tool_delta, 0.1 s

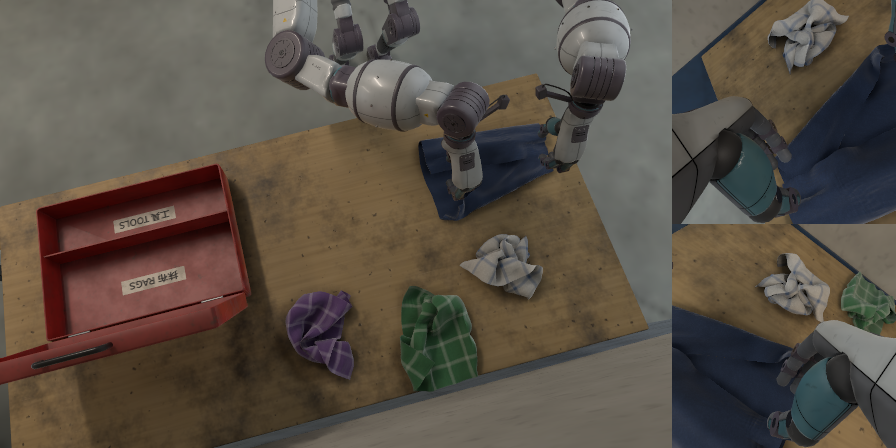R 248 1138 485, -9 93 35, 23 36 -91, 37, tips 21 29 153, 30 86 154, 6 86 154. L 472 1132 544, -7 92 38, -19 -39 90, 36, tips 22 -30 153, 30 -86 155, 6 -86 154. Base. Camera 2020, -3 96 29, 100 4 0

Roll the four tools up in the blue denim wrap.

R502520491485499494500t500500500i500501500m500500500 L501494497516502498501t500500500i500499501m500499500 B500500500
